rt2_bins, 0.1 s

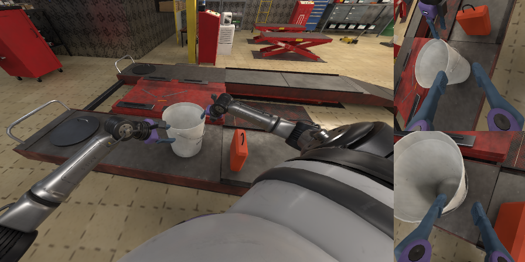R 548 -443 354, 55 -10 -83, -60 -74 -31, 53. L 495 -172 436, 11 -73 -68, -92 18 -34, 52. Camera 105 -47 861, 56 -40 -72, -58 -81 0

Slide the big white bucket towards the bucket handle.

0 128 128 128 128 128 128 120 128 128 128 128 128 128 121
